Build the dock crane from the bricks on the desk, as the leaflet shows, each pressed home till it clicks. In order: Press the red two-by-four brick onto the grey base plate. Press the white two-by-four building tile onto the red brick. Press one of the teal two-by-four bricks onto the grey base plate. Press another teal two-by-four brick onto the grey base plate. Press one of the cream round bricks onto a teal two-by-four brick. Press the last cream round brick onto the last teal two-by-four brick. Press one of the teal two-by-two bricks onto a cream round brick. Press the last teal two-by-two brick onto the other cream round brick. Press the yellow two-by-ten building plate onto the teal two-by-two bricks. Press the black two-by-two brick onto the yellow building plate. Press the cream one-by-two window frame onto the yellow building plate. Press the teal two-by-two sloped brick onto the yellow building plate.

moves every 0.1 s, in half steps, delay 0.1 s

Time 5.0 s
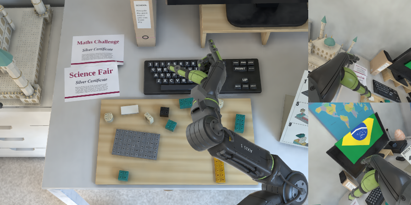C566 R514720377448528581583496555071t515488623i515605624m507544575r490540567l478539561e570759303 L376753373584538537543494410096t515512623i521394624m504394625r487393622l472396602e336781273

R510560492498508498500t500514501i500486501
R517580485494514496500t500512500i500487500
R523594481492522496500t500513500i500487500e510532463
R529596479490526496500t500505500i500496500m500500499e506530468
R533596476490530496500t501518498i501483498m500500497r500500498l501500498e501532472
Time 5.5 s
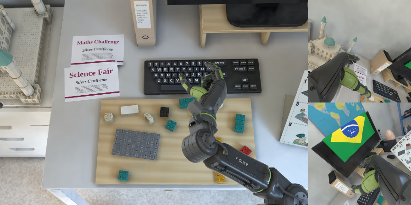C566 R518740374459533585590497544038t515510624i515582625m507544575r490540566l478539560e572766295 L376753373584538537543494410096t515512623i521394624m504394625r487393622l472396602e336781273

R535592474488532497500t500503500i500495500m499500500r499500500l501500499e495532478
R535592474486534497500t501517498i501483498m500500498r500500498l500500498e489532484
R537590474484536497500t499495501i499508501m500500501r500500501l500500501e485534489
R537588474484536497500m500500501e484534491
R537582474486536499500
